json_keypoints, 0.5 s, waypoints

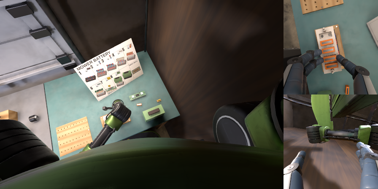R -2 -227 1275, -13 -2 99, -99 3 -13, 126, tips 0 -75 146, 12 74 147, -12 74 147. L 295 139 970, -8 30 -95, 100 -3 -10, 33, tips 0 23 147, 12 -31 147, -12 -25 146. Base. Head -7 68. Camera 85 -7 1794, 37 -4 -93, -12 -99 0
{"right": {"points": [13.9, -224.6, 1156.1, 70.5, -228.7, 1284.6, -74.3, -225.0, 1265.4], "thumb": [0.0, -74.9, 145.6], "index": [11.5, 73.7, 146.7], "middle": [-11.5, 73.7, 146.7]}, "left": {"points": [305.5, 102.8, 1083.8, 321.9, 138.3, 967.3, 269.0, 139.6, 972.3], "thumb": [0.0, 22.6, 146.7], "index": [11.5, -30.6, 146.7], "middle": [-11.5, -24.6, 146.4]}, "base": [0.0, 0.0, 0.000], "head": [-0.120, 1.191]}

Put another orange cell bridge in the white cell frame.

{"right": {"points": [14.2, -224.7, 1156.1, 70.8, -228.8, 1284.7, -74.0, -225.1, 1265.5], "thumb": [0.0, -74.8, 145.6], "index": [11.5, 73.6, 146.8], "middle": [-11.5, 73.6, 146.8]}, "left": {"points": [305.4, 102.9, 1082.8, 326.4, 138.2, 965.7, 263.4, 139.8, 972.0], "thumb": [0.0, 28.3, 146.7], "index": [11.5, -36.3, 146.7], "middle": [-11.5, -30.4, 146.8]}, "head": [-0.121, 1.189]}
